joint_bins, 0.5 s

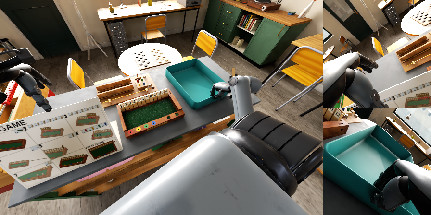R joints -20 21 45 113 50 -76 -27, 330 -593 65, 5 0 -100, 99 -12 5, 0, tips 17 38 123, 24 53 124, 6 53 124, -13 40 63. L joints 60 65 -39 134 61 -98 72, 516 123 354, 0 0 -100, -100 0 0, 96, tips 17 13 122, 29 -106 123, 6 -107 125, -18 -107 121. Torso joints 718. Base. Head -34 54. Camera 110 -41 623, 49 -33 -81, -56 -83 0

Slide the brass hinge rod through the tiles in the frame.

137 134 122 120 123 130 132 1 128 128 128 128 128 128 128 128 128 128 129 124 128 128 128 128 128 128 128 255 128 128 128 128 128 128 128 128 128 128 128 128 128 128 128 128 128 128
